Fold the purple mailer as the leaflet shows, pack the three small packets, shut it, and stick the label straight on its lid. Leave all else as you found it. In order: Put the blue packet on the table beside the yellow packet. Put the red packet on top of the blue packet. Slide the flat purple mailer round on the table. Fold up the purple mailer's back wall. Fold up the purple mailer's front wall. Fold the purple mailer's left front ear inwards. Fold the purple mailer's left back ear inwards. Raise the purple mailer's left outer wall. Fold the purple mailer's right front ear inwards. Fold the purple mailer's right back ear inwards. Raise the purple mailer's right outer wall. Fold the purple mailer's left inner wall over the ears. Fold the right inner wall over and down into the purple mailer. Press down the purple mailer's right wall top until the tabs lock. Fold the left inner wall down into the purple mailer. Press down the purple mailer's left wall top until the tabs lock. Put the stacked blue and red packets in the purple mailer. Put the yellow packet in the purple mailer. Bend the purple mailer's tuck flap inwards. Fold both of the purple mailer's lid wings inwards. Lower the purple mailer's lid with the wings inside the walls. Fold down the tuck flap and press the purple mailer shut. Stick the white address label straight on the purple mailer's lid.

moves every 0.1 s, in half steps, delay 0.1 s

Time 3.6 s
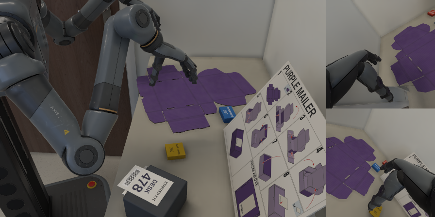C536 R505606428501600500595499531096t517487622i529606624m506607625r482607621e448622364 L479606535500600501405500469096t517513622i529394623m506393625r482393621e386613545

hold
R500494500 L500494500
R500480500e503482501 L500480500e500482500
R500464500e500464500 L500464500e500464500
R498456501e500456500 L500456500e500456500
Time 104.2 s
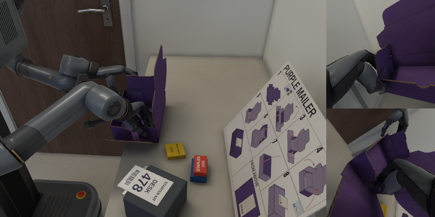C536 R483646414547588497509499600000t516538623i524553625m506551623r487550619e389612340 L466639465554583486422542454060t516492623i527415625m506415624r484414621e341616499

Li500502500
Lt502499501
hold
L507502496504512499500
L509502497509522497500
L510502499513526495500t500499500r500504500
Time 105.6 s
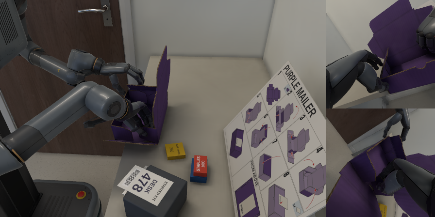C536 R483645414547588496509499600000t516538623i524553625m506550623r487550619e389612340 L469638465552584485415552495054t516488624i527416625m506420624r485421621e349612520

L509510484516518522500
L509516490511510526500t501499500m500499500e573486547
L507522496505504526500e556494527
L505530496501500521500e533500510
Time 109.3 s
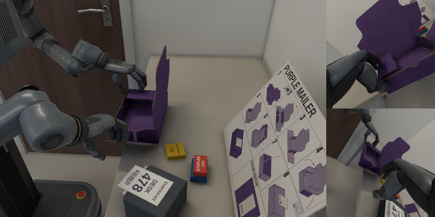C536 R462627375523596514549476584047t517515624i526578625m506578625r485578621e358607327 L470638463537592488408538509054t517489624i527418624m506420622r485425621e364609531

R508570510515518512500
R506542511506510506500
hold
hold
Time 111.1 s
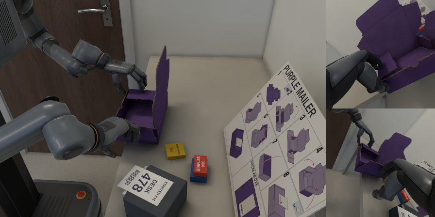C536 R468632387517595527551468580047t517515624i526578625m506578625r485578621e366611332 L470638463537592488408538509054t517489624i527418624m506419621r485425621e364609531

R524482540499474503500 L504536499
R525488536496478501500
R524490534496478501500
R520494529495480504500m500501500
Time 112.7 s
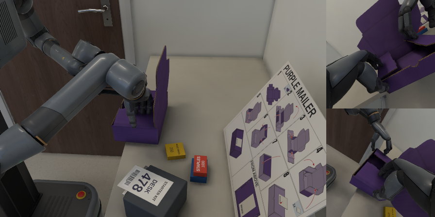C536 R478632414500600501516499599048t517515624i526578625m506579624r485578621e406604340 L470638463537592488408538509054t517489624i527418624m506419621r485425621e364609531

R502540493t500503500i500497500m500498500r500498500
R501544496t500504500i500498500m500499500
R504542499t501511499i500495500m500497500r500497500
R504540499t501520496i499490499m500495500
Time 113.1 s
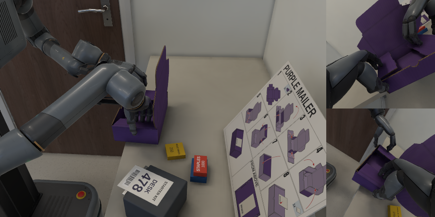C536 R477639413501600501516499599044t517517624i526577625m506577624r485577621e403606340 L470638463537592488408538509054t517489624i527418624m506419621r485425621e364609531

R506536498t501516497r500496500
R506532500t500508499m500495500r500496500
R506526500m500497500r501494500
R506520498503500501500t501508499i500497500m500497500
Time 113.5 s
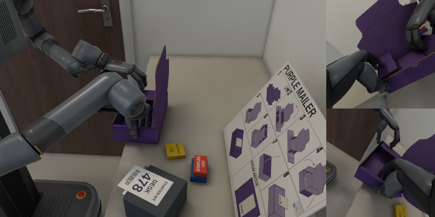C536 R477645413500600500516500599026t517528622i526570624m506573624r485573621e402607341 L470638463537592488408538509054t517489624i527418624m506419621r485425621e364609531

R506514498508500499500t501511497i500494499m500496499r500496500
R504510494515500499500t501512497i499493499m500495500r500496500
R504508492516500499500t501513497i499493499
R504506492520500497500t502513497i499493499m500496500r500497500
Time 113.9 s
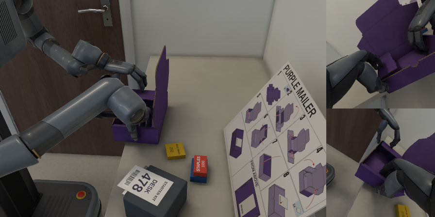C536 R477647412501600506516494598021t517531622i525567624m506569623r486568621e400608340 L470638463537592488408538509054t517489624i527418624m506419621r485425621e364609531

R504506492522500497500t502513497i499492498m500495499r500497499
R504504492522500497500t502513496i499491497m500495498r500497499
R504504494520500497500t502513495i499490497m500494498r500497499
R505504496t502513495i499490497m500494498
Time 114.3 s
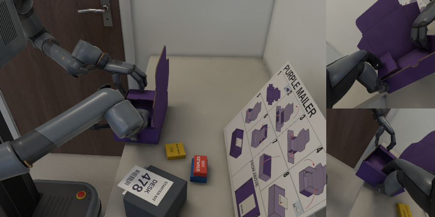C536 R477647411504598520516479597012t517536621i525564624m506565624r486565620e395610339 L470638463537592488408538509054t517489624i527418624m506419621r485425621e364609531

R504502499504500501500t502513496r500497499
Rt502514495i499489497
Rt503515495i499489497m500494499
Rt503516494i499488496m500494498r500497500
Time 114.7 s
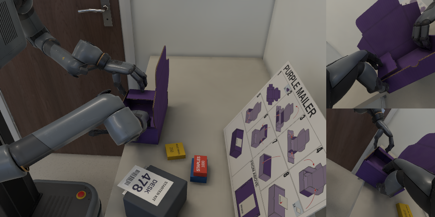C536 R477647410504597525516474595009t517538621i525562623m506563623r486564620e393610339 L470638463537592488408538509054t517489624i527418624m506419621r485425621e364609531

Rt503518493m500494498
Rt503518493i499489496m500494498r500499500
Rt503519492i499488496r500498500
Rt504521492i499487496m500493498
Rt504522490i499486495m500493497r500497499
Rt504523490i499485495m500492497r500497499
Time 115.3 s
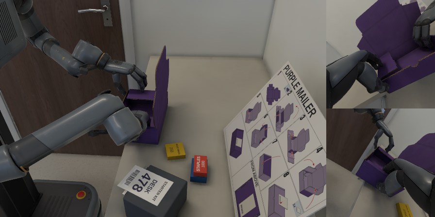C536 R476647410505597526516474595004t517540621i525560624m506560624r486562620e393610339 L470638463537592488408538509054t517489624i527418624m506419621r485425621e364609531

Rt504524489i499485494r500496499
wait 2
R506506504488502502500
R506508506474502505500
R507510508470500506500
R508514506470500506500
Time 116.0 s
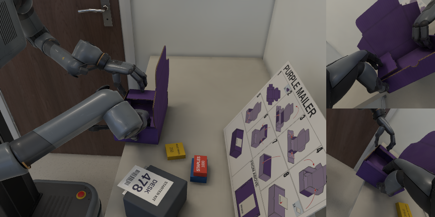C536 R476647410503599516517483597004t517539621i525559624m506560624r486561620e395609339 L470638463537592488408538509054t517489624i527418625m506419621r485425621e364609531

R508516506468500507500
R508518506470500506500t503519492i499490496m500495498 Lt500502500i500498500m500497503r500496500
R508518504482500504500t501507498i500497499m500499500r500499500 Lm500496503r499490500
R506518500t500501500i500501501m500501501r500501500
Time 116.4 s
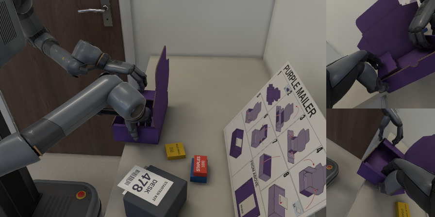C536 R477647411500600495516505598004t517538622i525558623m506558623r486559620e403606341 L470638463537592488408538509055t517489624i527417625m506419621r485424621e364609531

Rt500500499i500503501m500502501r500503500 Li500499500m500498503
R506514498499502503500t500500499i500503500m500503500r500504500
Rt500499499i500503500m500503500r500504500
R506506500t500494500i501506500m500507500r499506501 Li500499500m500498504
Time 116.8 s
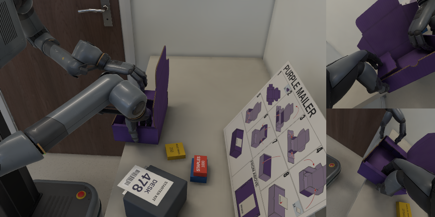C536 R477649411499600492517508598009t517536622i525561624m506561623r486561620e403606341 L470638463537592488408538509058t517491624i527415624m506418621r484415621e364609531

Rt500488501i501509501m500509501r499507501 Li500499501m500497505
Ri501507501m500506501
Lm500496506
R506500498t500498501 Li500501500m500494506
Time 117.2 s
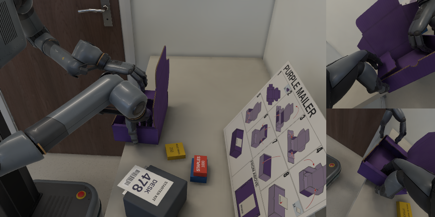C536 R477649411499600492517508598026t517526623i526569624m506569624r485569621e403606341 L470638463537592488408538509059t517491624i527414625m506418622r484415621e364609531

R506478498503498501500t500499501 Lm500493506
R508452497504496501500 Lm500491506
R509440497504496501500
R507442496504496501500 Li500503500
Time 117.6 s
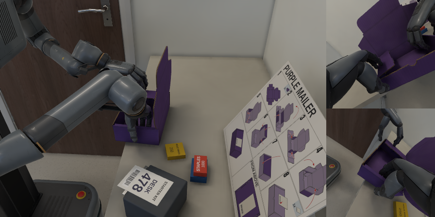C536 R477643411499600493516507599030t516523624i526570625m506570624r485570621e404605340 L470638462537592488408538509062t517491624i527413625m506412625r484415621e364609531

R504454480
R501472466503498501500m500501500 Li500505500m500505501
R502502474503498501500 Li499506500m500506501
R504526492 Lm500508501
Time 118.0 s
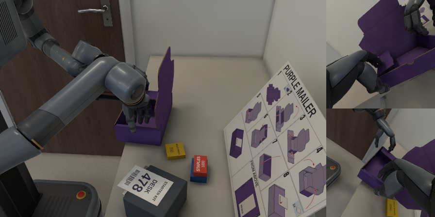C536 R477632406500600496514504599030t516523624i526570625m506570624r485570621e404602336 L471639462537592488408539509066t517491624i527412625m506407627r484415621e364609531

R505536502e491514510 Li499506499m500509500
R504536501 L501534504i499507500m500510500
R506538498i500504501 Lm500512500
R505536496497500503500i500506502 L503532503m500513500
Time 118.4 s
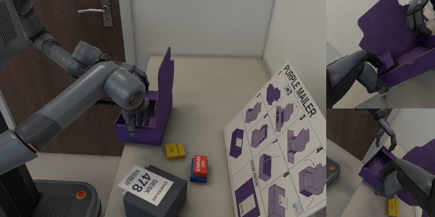C536 R476635406501600498513502599027t516523624i525566623m506567623r485570621e403604337 L470639462537592488408538509065t517491624i527413624m506406626r484415621e364609531

Ri501507503m500505503 Li499507500m500515500
Ri501509503m500506503 Lm500516499
Ri501510504 Lm500518499
Ri501511503m500508503 Li499507500m500519498
Ri501512504 Lm500521497
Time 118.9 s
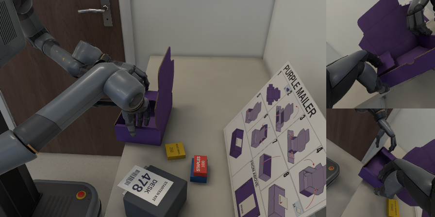C536 R476635406501600499513501599026t516523624i525565623m506566623r485570621e402604337 L471639462537592488408538510064t517491624i527415625m506407626r484415621e365609531

R505538496i501513503m500509503 Lm500522497
R506540498i501514503 Lm500523496
R506542500i501515503m500509504 Lm500523496
R506544500i501516503m500510504 Lm500524496
